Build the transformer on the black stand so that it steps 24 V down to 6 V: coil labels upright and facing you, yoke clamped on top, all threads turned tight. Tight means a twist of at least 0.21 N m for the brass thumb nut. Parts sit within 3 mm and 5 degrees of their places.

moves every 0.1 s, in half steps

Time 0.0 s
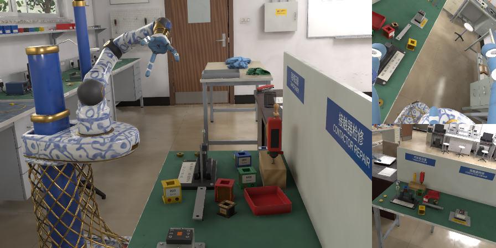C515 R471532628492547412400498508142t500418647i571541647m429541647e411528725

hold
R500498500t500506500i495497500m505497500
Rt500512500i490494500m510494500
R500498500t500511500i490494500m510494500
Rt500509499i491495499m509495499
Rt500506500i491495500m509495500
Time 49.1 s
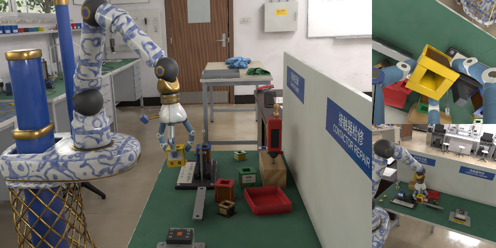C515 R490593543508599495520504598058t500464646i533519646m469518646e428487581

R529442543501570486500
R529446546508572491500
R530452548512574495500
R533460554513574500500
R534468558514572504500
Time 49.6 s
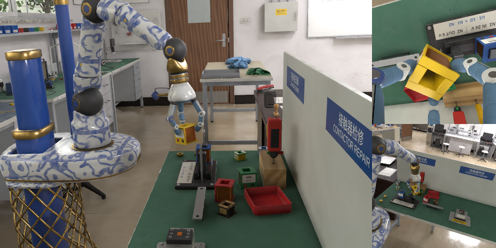C515 R499580557509599496579495562058t500464646i533519646m469518646e425484590

R536480564514574507500i478490492m522490492
R537494568514574507500
R537518568512570508500
R531538558509562511500
R518542537505548506500
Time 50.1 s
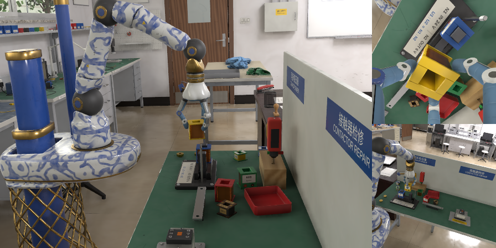C515 R507583573500600503600500506058t500464646i533520646m469518646e435487590

R506534513501532502500
R498518501501518502500
hold
hold
hold
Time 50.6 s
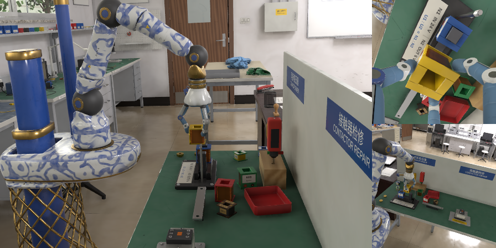C515 R508588575499600504599501490058t500464646i533520646m469518646e438488590

hold
R507502486500498497500
R511508472497498497500
R512514468497498497500
R512518471
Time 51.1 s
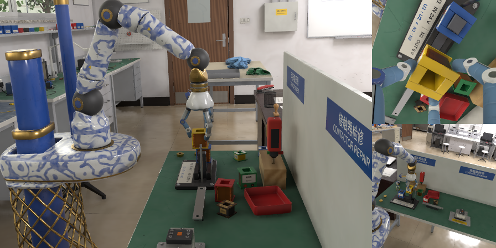C515 R510591570501600503600499491058t500464646i533520646m469518646e440489588

R507518481499500498500
R502518493
R500514500
R500514500
R500522500
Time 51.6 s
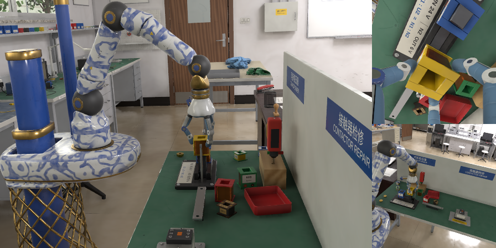C515 R511597568502600502600499491058t500464646i533520646m469518646e443491586

R498530501
R500538500
R500542500
R500540500
R500534500
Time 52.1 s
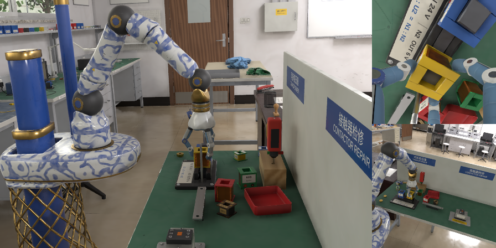C515 R511607568501600502600499491058t500464646i533520646m469518646e448494583

R500526500
R500518500
R500508500
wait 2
Rt500508498i488495497m512495497
Rt500499500i499500500m501500500
Ri501500500m499500500
Rt500498500i501500500m499500500
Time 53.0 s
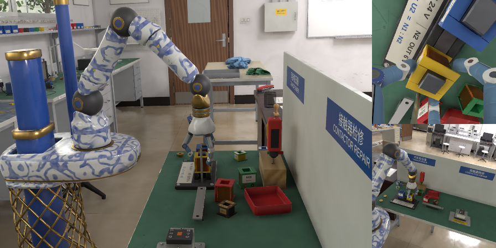C515 R511612568502600502600499491062t500462646i535521647m466519647e450496582

Rt500498500i501501500m499501500
Rt500497500i502501500m498501500
Rt500493500i506504500m493504500
Ri505503500m494504500
Ri503501500m496503500
R500494500t500499500i500499500m499501500
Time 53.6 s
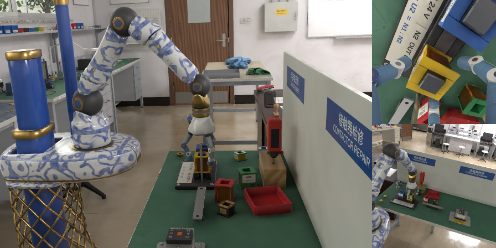C515 R511611568502600502600499491075t500455646i540523647m461523647e450496582

R500474500
R497452497499504498500
R492434478498526494500
R486428456497550490500
R482442442496564483500
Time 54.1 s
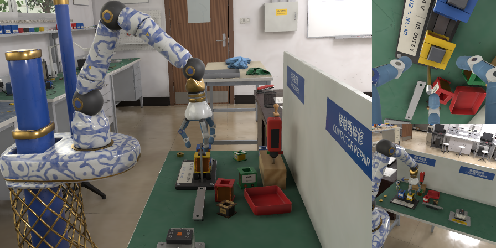C515 R509596561508600499594492466075t500455646i539522647m461523647e442490586

R481460435495572475500
R482476433495574473500
R484486435498574473500
R486492438499572474500
R490496440502572475500
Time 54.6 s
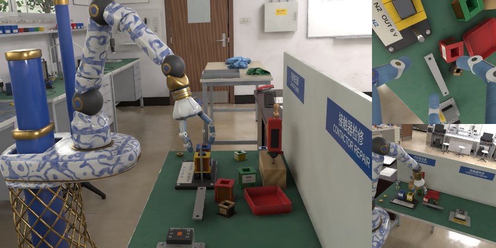C515 R505591543527595484544473414075t500455646i539522647m461523647e432486589

R493498443507572478500
R496500443511572480500
R499502443517574483500
R500502445520572486500
R501502443521574490500e530518477
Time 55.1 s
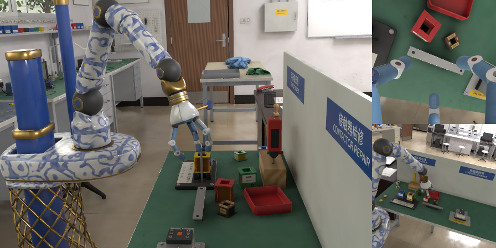C515 R505591527528594479473486405075t500455646i539522647m461523647e436488586

R501504443523574496500
R501508446526574499500
R503512448525574502500
R503516448524572503500
R504520446524572506500
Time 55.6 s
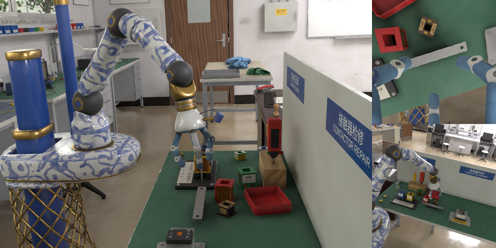C515 R505595512514598488417505445075t500455646i539522647m461523647e449497578

R504524446521574509500
R504530449519572510500
R502540456516570510500
R501548465512564508500
R501548480505540503500
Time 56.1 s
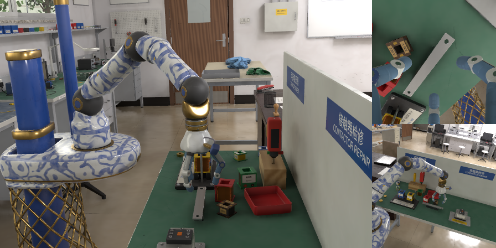C515 R506606500501600500400501507075t500455646i539522647m461523647e463516566

R499540493501514502500
R499524498
hold
hold
hold
hold
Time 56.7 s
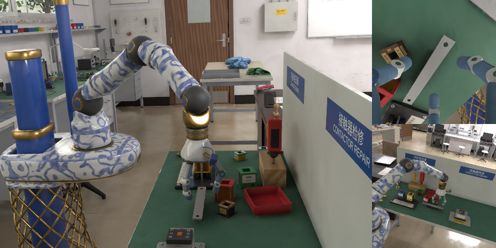C515 R506610500500600500400500510075t500455646i539522647m461523647e465519564

R499510514500502500500t500502500i497499500m502498500
R498520528t500505500i496498500m504497500
R495528541i496498500m504497500
R495534546t500505500i496497500m505498500
R495538541t500504500i496497500m505498500
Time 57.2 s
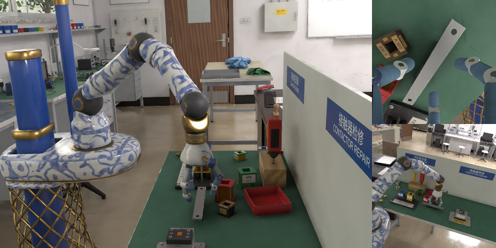C515 R505616508500600500401500511065t500460646i535520647m464520647e466516569

R498538531498500501500t500504500i494497499m506497499
R500538516t500501500i498499500m502499500
R500536506t500505499i494497498m506496498
R498528501t500500501i501500500m499500500
R500520500t500499500
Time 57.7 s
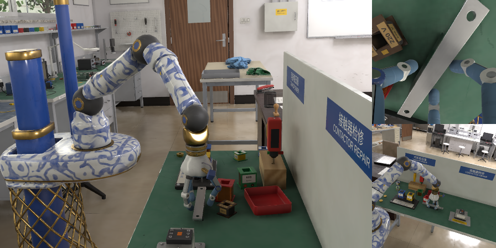C515 R505626512500600500401500511052t500465646i529517646m471517646e468519570

R500510500
Rt500499500
hold
hold
Rt500505500i496498500m504498500
Rt500511500i491495500m509495500
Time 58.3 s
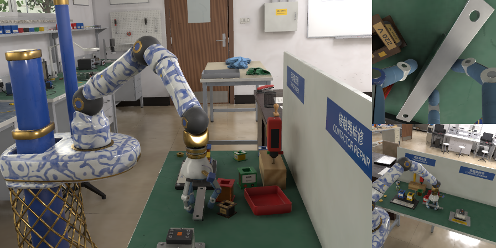C515 R505627512500600499401500511053t500466647i530517646m470517646e469519569

Rt500512500i490495500m510494500
Rt500512500i490495500m510494500
Rt500503499i496498499m504498499
Rt500515493i483489491m518490491
Rt500526485i471481479m530481479
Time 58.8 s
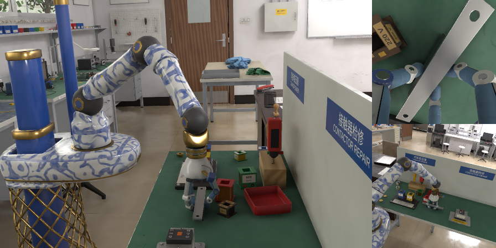C515 R505628512500600499401500511027t500475646i516512644m484512644e469519569

Rt500532481i467479474m533478474
Rt500532481i477480481m522479481
Rt500536478i485479487m514478486
Rt500534480i487478487
Ri487477486m513477485
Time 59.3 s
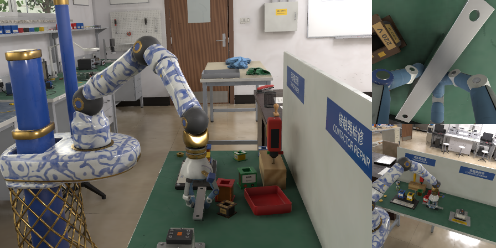C515 R504628512500600499401500511017t500476646i506511640m494511641e469519569

Rt500533480i488477486m512476485
Rt500533481i490477488m510476487
Rt500532481i492477489m509476488
Ri493477489m508476488
R502496499i494477490m507476489
Rt500532482i496477491m505476490
Ri497477491m504476490
Ri498476492m504476491
Ri499476492m502476491
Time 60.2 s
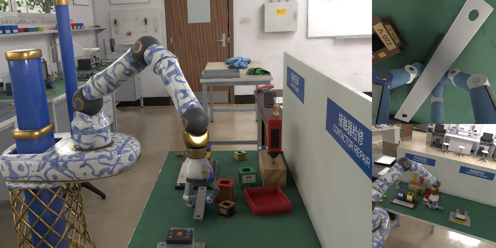C515 R505627512500600499401500511017t500475646i506510641m493510641e469519569

R500490500
R500482500i501477493m500476492
R498464501
R498450501t500532482i502478494m499478493
R500440500
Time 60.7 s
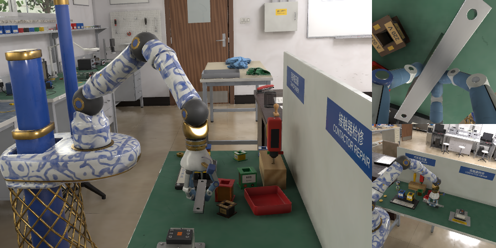C515 R504620512499600499401499511017t500474647i507509641m493509642e467516571

R500442500t500531482i503479495m498479494
R500454500
R500470500
R500484500
Rt500533481i502479494m499479494
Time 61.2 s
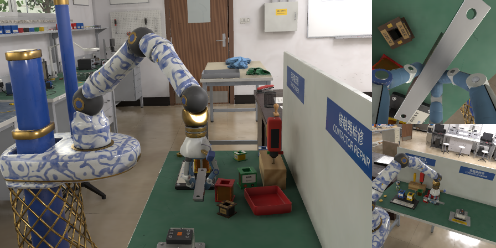C515 R505612512499600499401500511017t500473647i507509641m493509642e465512573

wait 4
R498494501
hold
Rt500530485i484486486m516486486
hold
hold
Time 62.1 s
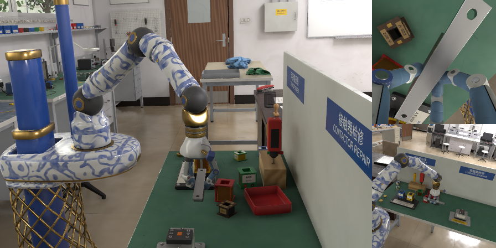C515 R505612512499600500401499511017t500474647i506510641m494510641e465512573

R507480515499502496500t500528486i487485487m514485487
R515464532496502493500t500527487i488485488m513485488
R523444551487502485500t500526487i488486489m512486488
R528430566479502473500i489486490m511486489
R524422580477502464500t500525488
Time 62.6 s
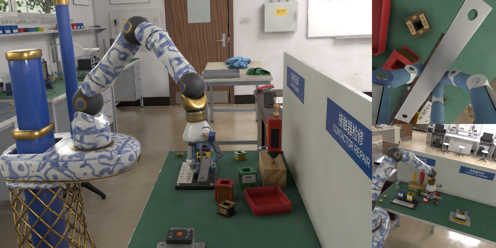C515 R510602522512599490402513512017t500475647i506511641m494511641e458501584

R517420588479502460500m511486490
R506424593490502469500
R496428593500502484500
R489436589512502508500
R485444590522504529500e476490518
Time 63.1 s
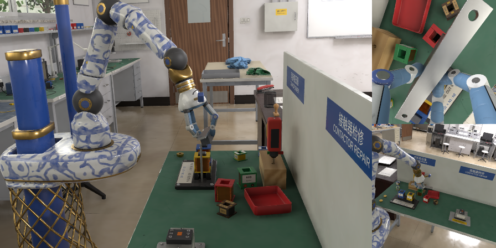C515 R511583548530594484406532513017t500475647i506511641m494511641e435486601

R480458594523504539500
R477478596520504538500i490486490m511486490
R479512586513502528500
R484538567506500516500
R490536538502494509500
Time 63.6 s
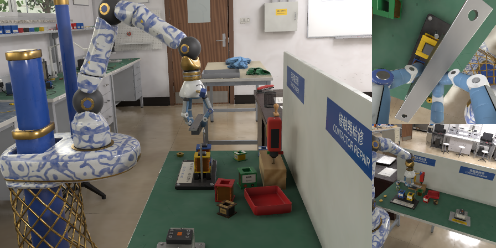C515 R505583571503600497402503517017t500475647i506511641m494511641e437486605

R495522512501486504500
R498508501
hold
hold
hold
hold
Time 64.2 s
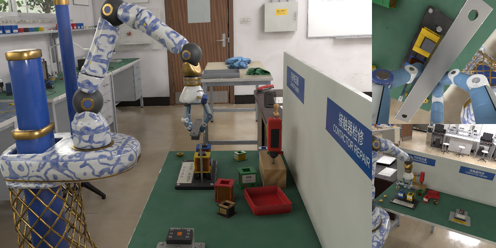C515 R504587573501600498401501511017t500475647i506511641m494511641e438487605

R499494498499498498500
R505498506500498497500
R514504520
R521514527502500499500
R520524530
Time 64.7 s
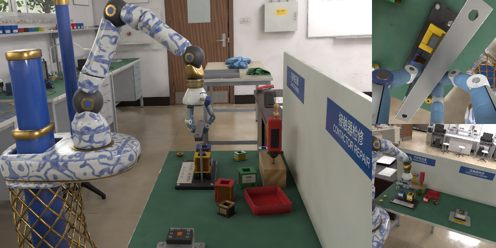C515 R508590577502600498401502510017t500475647i506511641m494511641e440488606

R515528524502500496500
R508526512
R501518502
R499512498500498500500
R499510498
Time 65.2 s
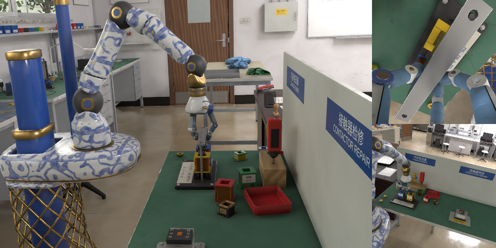C515 R509597580503600499401503510017t500475647i506511641m494511641e445490607

R500508500
R498508501
R498510501
R500508500
R500506500
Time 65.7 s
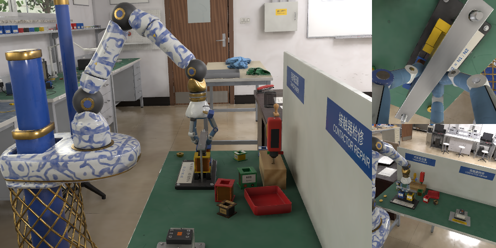C515 R509601580503600499401503510017t500475647i506511641m494511641e447491607

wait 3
R500500500t500513495i494493496m506493495
Rt500499500i499500500m501500500
Ri501500500m499500500
Rt500499500i501500500m499500500
R500500500t500499500i502500500m498500500
Rt500498500i503501500m498501500
Rt500491500i515505503m485505503
